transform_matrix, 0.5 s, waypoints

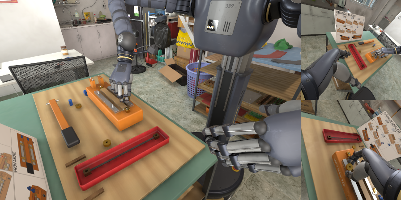R 496 -132 99, 0 0 -100, 77 63 0, 29, tips 15 25 124, 24 69 126, 6 68 125, -10 40 65, -21 39 59. L 517 297 256, -36 -74 -57, -93 31 18, 96, tips 15 12 123, 21 -106 124, 4 -106 125, -13 -107 122, -28 -104 102. Base. Camera 766 371 441, -51 -67 -54, -78 63 -3
right matrix: -0.634 0.774 0.004 0.496 0.774 0.634 -0.005 -0.132 -0.006 0.000 -1.000 0.099; gripper: 0.029; thumb: 0.015 0.025 0.124; index: 0.024 0.069 0.126; middle: 0.006 0.068 0.125; ring: -0.010 0.040 0.065; little: -0.021 0.039 0.059
left matrix: -0.039 -0.934 -0.356 0.517 -0.595 0.308 -0.742 0.297 0.803 0.183 -0.567 0.256; gripper: 0.096; thumb: 0.015 0.012 0.123; index: 0.021 -0.106 0.124; middle: 0.004 -0.106 0.125; ring: -0.013 -0.107 0.122; little: -0.028 -0.104 0.102
base: 0.000 0.000 0.000

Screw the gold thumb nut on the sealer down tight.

right matrix: -0.777 0.630 0.004 0.497 0.630 0.777 -0.005 -0.132 -0.006 -0.001 -1.000 0.098; index: 0.024 0.068 0.125; little: -0.021 0.039 0.060
left matrix: -0.040 -0.934 -0.356 0.517 -0.595 0.309 -0.742 0.298 0.803 0.182 -0.568 0.255
